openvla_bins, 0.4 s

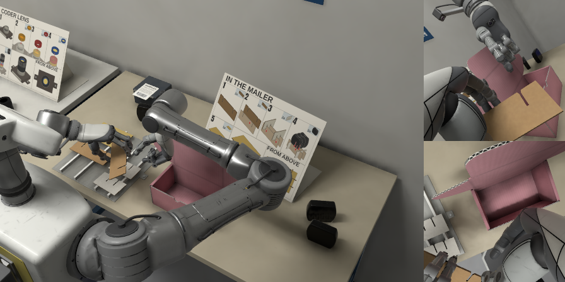R -211 45 1451, -80 42 42, 59 60 53, 10, tips 15 32 134, 16 69 136, 7 47 80, -11 43 71. L -298 45 1527, 45 63 64, -89 39 25, 56, tips 12 -12 134, 26 -85 136, 7 -85 135, -11 -44 63. Base. Camera 1257, -1 -73 -68

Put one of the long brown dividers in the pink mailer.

128 128 128 128 128 128 25 128 128 128 128 128 128 128 128 128 128 128 128 145 127 115 131 149 135 102 128 128 128 128 128 128 128 128 128 128 128 128 128 128 128
